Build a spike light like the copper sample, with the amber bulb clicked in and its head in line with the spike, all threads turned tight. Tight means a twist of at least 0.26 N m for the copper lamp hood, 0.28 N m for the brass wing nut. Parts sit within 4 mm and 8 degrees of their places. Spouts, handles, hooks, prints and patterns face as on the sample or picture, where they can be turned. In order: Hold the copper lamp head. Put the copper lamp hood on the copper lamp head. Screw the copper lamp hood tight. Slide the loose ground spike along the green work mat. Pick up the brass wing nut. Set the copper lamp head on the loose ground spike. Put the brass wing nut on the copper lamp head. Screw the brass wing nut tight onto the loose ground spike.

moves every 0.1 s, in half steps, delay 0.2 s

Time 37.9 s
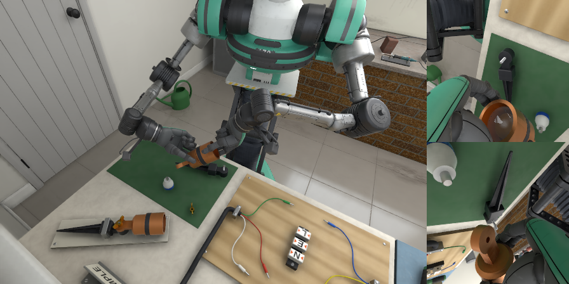C546 R489631359584514447531567567044t517518624i523575625m506578625r490543556l478542551e453614452 L499624363416552486459422452051t516488625i524422625m506423625r490457556l478458551e608597371

L503496500
hold
Lt501465492i498519497m500517496
R499502502499500502500t504542484m500477492 L503498500504498501500t500488499i499506499m500506499
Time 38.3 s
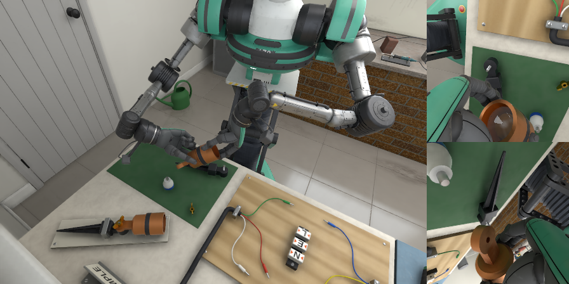C546 R489631359586517451529563572044t517518624i523575625m506578625r490543556l478542551e453612447 L499624363416552486454416470051t516488625i524422625m506422625r490457556l478458551e608594369

Lt500501500i500499500m500500499
L500498500504496501500t500501500i500499500m500499500
Lt500501500i500499500m500499500
L497500500t500502500i500499500m500499500
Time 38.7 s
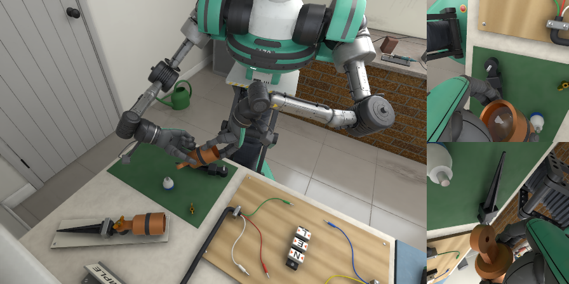C546 R489631359585518451528563572044t519518624i523575625m507578625r490543556l478542551e453612447 L500624363416552486454417469055t515490625i524420625m506421625r490457556l478458551e608594369

R500498500497502500500 L497500500509494502500t501505500i500495500m500495500r500501501l500501501
R502500501486508499500 L499500502540476504500t500508499i500489499m500489499r500501502l500501504
R502500501474516497500 L499498502572456510500t500508500i500487500m500487500r500502506l500501503
R502502504467520496500 L499498502586448511500t499504500i500493500m500493500r500501504l501501505e505530519
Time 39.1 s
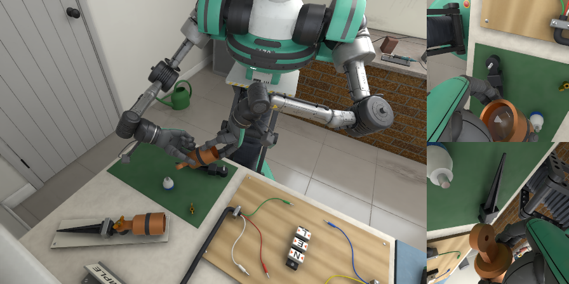C546 R489631359585517450529565571044t520518624i524575625m507578625r490543556l478542551e453612448 L499624363416552486457419461063t516494625i524415626m506416626r490457556l478459552e608595369

R502500504465522495500 L499498502589446511500i499500500r500503504l501501504
R502502504467522496500 L500498500589446511500m500501500r500502504l501501504
R502502504467520496500 L500498500591446512500t500499500i500501500
R502502504467520496500 L498498499589446511500
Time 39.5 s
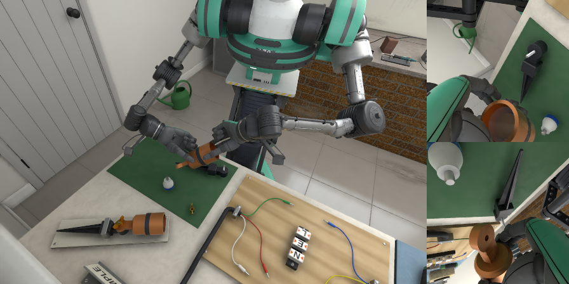C546 R489631359576501436540578548044t520518624i524575625m507578625r490543556l478542551e454617459 L499624363418555488487460409077t515500624i524407625m506407625r490460562l478461557e608601373

R500502503467522496500 L498500499589446511500r500499501l500500501
R502502501467522496500 L498500499588444512500r500499501
R503502503467520496500 L501500498588444512500r500499501e532548559
R503502503467520496500 L501500498589446511500
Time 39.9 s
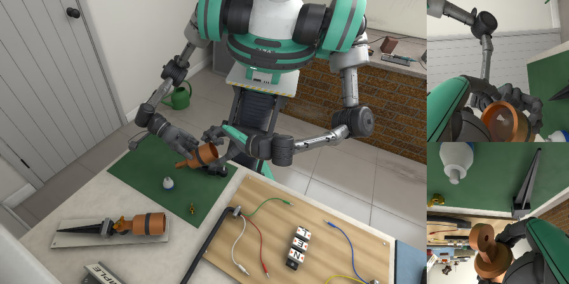C546 R488631359565482426547586521044t520518624i524575625m507578625r490543556l478542551e460622472 L498624363418557492527526407076t515499624i524407625m506407625r490460565l479461559e612611382

R503504503467522496500 L501502498589446511500r500500501
R503502500467522496500 L500502500586444511500
R503504500467520496500 L502502501586444511500e534526566
R503504500467520496500 L502502501588444509500
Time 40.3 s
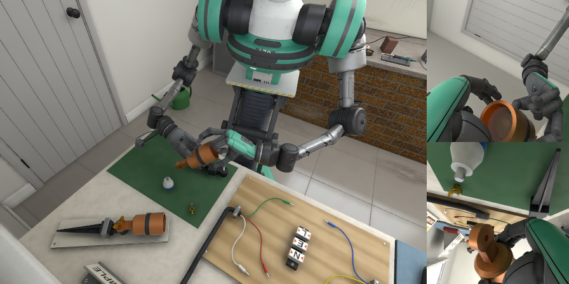C546 R489631360553462424550586492044t520518624i524575625m507578625r490543556l478542551e470627480 L499624362417555496552576460076t515499624i524407625m506407625r490460566l478461560e618621395

R503502500470520496500 L502504501582448510500
R503500500481514498500 L502502501551468508500
L500498503517488504500
R500500500
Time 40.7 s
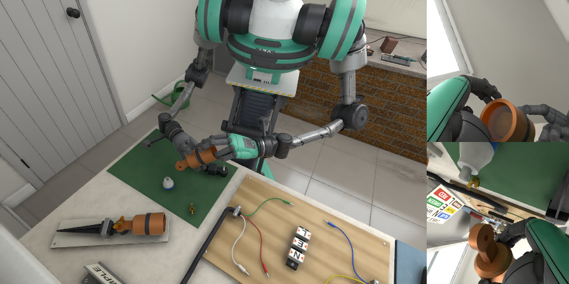C546 R489631360541444428550580466044t520518624i524575625m507578625r490543556l478542551e483630483 L499624362414552497548582531076t515499624i524407625m506407625r490460566l478461560e626624406

hold
hold
hold
hold
R503496500
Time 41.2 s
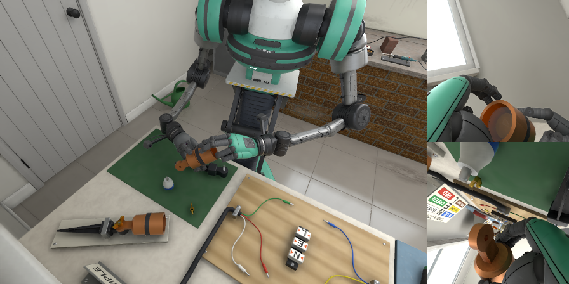C546 R489631360540443428549580464044t520518624i524575625m507578625r490543556l478542551e486631484 L499624362414551496547581535076t515499624i524407625m506407625r490460566l478461560e627623406

L499500502
R500498500
hold
hold
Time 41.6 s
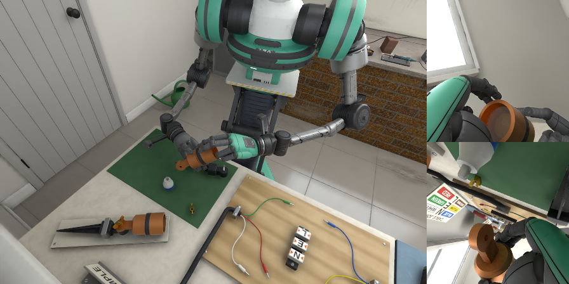C546 R489631360540443428549580465044t520518624i524575625m507578625r490543556l478542551e486631484 L499624362414551496547581534076t515499624i524407625m506407625r490460566l478461560e627623406

L500498500501498498500t500495500i500505500m500505500
L502500501500496497500
L503500500498496499500t500495500i500505500m500505500
L502500501500496500500t500495500i500505500m500505500
Li500505500m500505500
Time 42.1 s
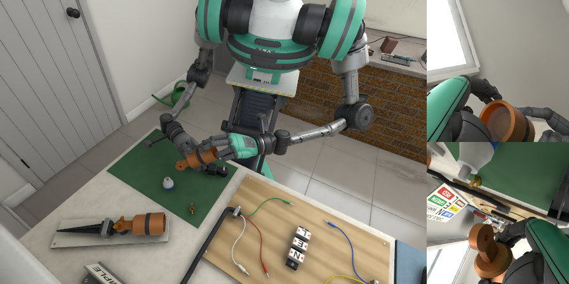C546 R489631360540443428549580465044t520518624i524575625m507578625r490543556l478542551e485631484 L499624362415552495547581535069t515495624i524411625m506411625r490460566l478461560e628622404

L500498500498500499500t500496500i500505500m500505500
Lt500496500i500505500m500505500
L500500500496502499500t500496500i500505500m500505500
R500498500503498500500 L500500500490506500500t500501500i500501500m500501500
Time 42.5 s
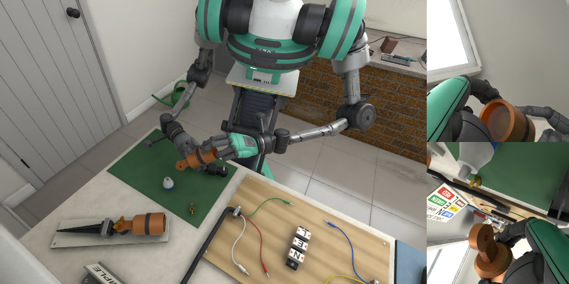C546 R489631360541443428549580465044t520518624i524575625m507578625r490543556l478542551e485631484 L499624362415552494547581536058t515490624i524417625m506417625r490460566l478461560e629621403

R499498502507494501500 L500500503478512498500t501484498i499507499m500507498r500500499l500500499
R499496502517488501500 L499498502453530495500t502467493i498515498m500514496r500500497l501500497e466520516
R497494500527482501500 L499498502428546493500t503455487i498522496m500520494
R498494499533480504500 L500498500415554493500t503457487r500500497l501499497e463492457
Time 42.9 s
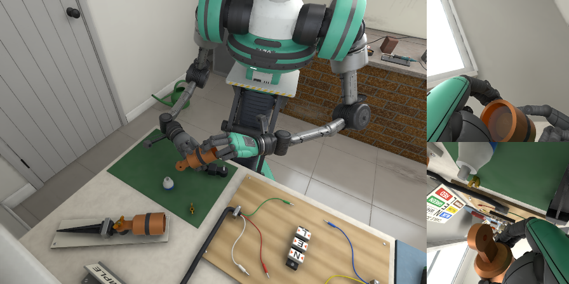C546 R489631360542445428549581467044t520518624i524575625m507578625r490543556l478542551e484630484 L499624362415552493549583527054t515489624i524419625m506420625r490460566l478461560e627624407

R498496499533480504500 L501498498414554492500t503456486i498525495m500523493r500500497l501500497
R498496499533480504500 L501498498412554491500r500500497l500500498
R498494499532478502500 L500498500412554491500r500500497l500500498
R498494499532478502500 L500498500412556491500
